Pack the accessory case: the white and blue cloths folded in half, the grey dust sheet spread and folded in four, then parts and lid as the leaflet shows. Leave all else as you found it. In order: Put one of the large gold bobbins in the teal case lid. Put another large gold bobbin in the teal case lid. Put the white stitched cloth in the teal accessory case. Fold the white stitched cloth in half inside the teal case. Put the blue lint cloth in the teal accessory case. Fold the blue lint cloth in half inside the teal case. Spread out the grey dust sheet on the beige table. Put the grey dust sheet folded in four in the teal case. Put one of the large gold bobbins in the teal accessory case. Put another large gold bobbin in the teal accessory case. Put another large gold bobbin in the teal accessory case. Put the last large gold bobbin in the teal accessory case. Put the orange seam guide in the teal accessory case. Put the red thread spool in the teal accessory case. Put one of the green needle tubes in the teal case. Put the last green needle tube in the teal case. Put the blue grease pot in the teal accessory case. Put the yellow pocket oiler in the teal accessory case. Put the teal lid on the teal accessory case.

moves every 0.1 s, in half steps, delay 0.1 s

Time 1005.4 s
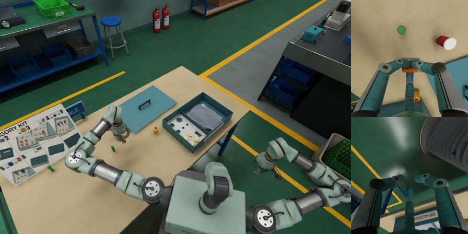C550 R627729352500600501403500523027t500479646i519511647m481511647e682687312 L431742404500600500423500564012t500513645i509497645m483491647e403694340

L574468508500546500500e520480542
L580472506500546500500i494498498
L581472508500546500500
L581474508500544500500i494501497
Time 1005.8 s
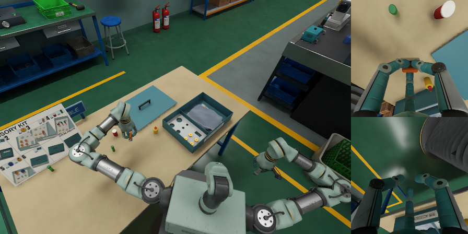C550 R627729352500600501403500523027t500479646i519511647m481511647e682687312 L443737406500600500443500582012t500513645i509497645m483491647e406691346

L580474506500544500500
L581474505502544499500
L581474505502544499500
L581474505502544499500
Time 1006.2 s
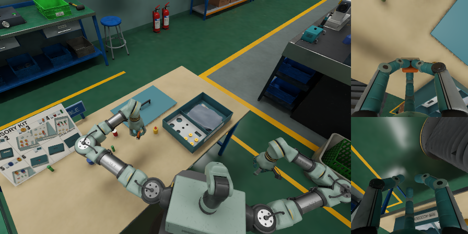C550 R627729352500600500403500523027t500479646i519511647m481511647e682687312 L457733407500600500466500594012t500513645i509498645m483491647e410688354

L580476506499544498500
L581476508499544498500
L579478509500544500500i494499498
L577482513500544500500
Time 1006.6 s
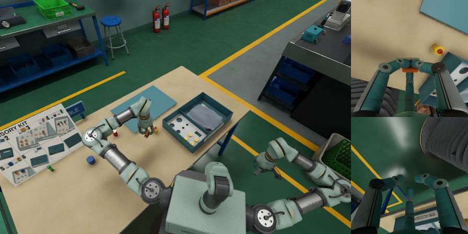C550 R627729352500600501403500523027t500479646i519511647m481511647e682687312 L470729408500600500491500600012t500513645i509498645m483491647e416685363

L573488515500546500500
L572494516500546500500
L570498517502544499500
L570498517502544499500
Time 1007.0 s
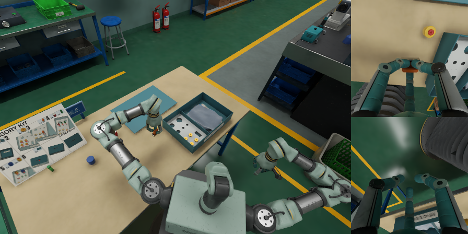C550 R627729352500600501403500523027t500479646i519511647m481511647e682687312 L483728411500600500517500598012t500513645i509498645m483491647e424682372

L568498518502544499500
L568498518500544500500
L568498518500544500500
L570498520500544500500
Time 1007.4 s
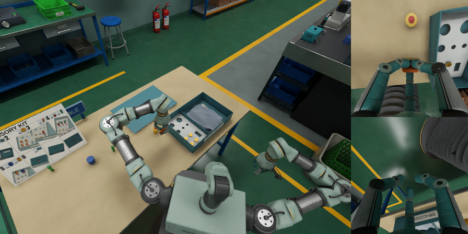C550 R627729352500600501403500523027t500479646i519511647m481511647e682687312 L495728414500600500542500591012t500513645i509498645m483491647e433680379

L570498520500546500500
L570500520502546499500
L568500518502544499500
L568498518501544497500
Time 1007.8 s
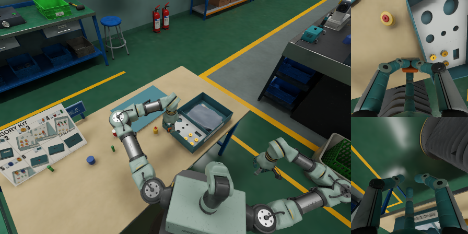C550 R627729352500600501403500523027t500479646i519511647m481511647e682687312 L507728417500600500564500577012t500513645i509498645m483491647e443678386

L568498518500544500500
L568498518500544500500
L568498518500544500500i494498498
L568498518502544499500
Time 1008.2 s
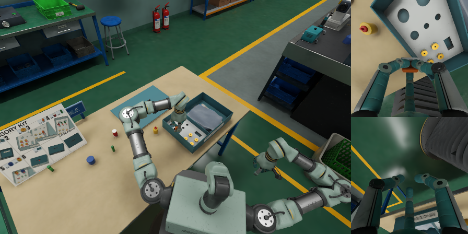C550 R627729352500600501403500523027t500479646i519511647m481511647e682687312 L518729420500600500581500558012t500513645i509498645m483491647e453676391

L568500518502544499500
L566504517502544499500
L566512517500546500500
L565518516500546500500
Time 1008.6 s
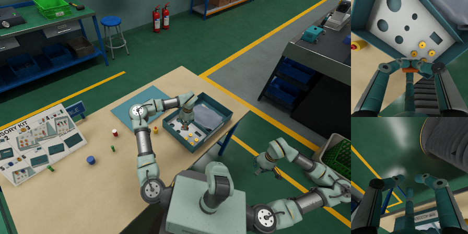C550 R627729352500600501403500523027t500479646i519511647m481511647e682687312 L530729424500600500594500535012t500513645i509498645m483491647e464675395

L564524514500546500500
L564526514502544499500
L562526515502544499500
L562526515502544499500
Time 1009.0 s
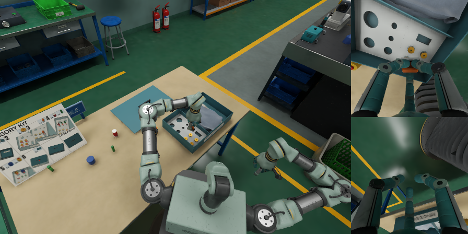C550 R627729352500600501403500523027t500479646i519511647m481511647e682687312 L541734426500600500600500509012t500513645i509498645m483491647e475676397

L561526513502544499500
L560528512502542499500
L551528510500538500500
L539530509500530500500
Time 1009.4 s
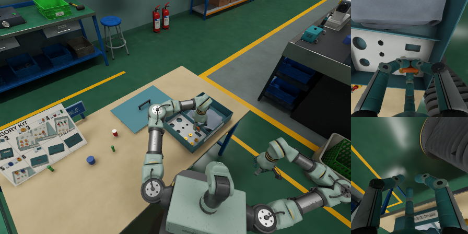C550 R627729352500600501403500523027t500479646i519511647m481511647e682687312 L552739429500600500599500484012t500513645i509498645m483491647e486678399

L525534505499518498500
L511536502
L503534501502504499500m510506495
L499532498t500497499
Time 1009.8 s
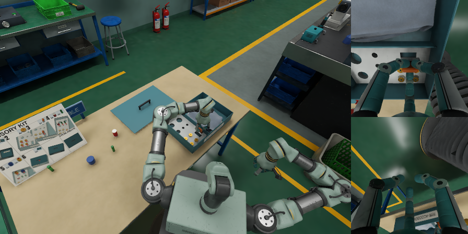C550 R627729352500600501403500523027t500479646i519511647m481511647e682687312 L557745430500600500596500474012t500513645i509498645m483491647e492682400

L498524497
L498514497
hold
L496500498
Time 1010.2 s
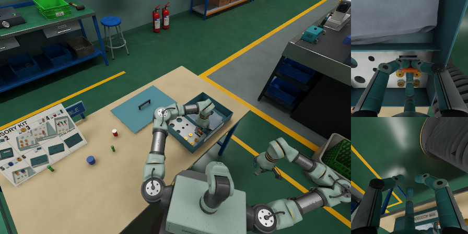C550 R627729352500600501403500523027t500479646i519511647m481511647e682687312 L557749430500600500596500473011t500513645i509497645m483491647e492685400

hold
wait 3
L494498499
hold
hold
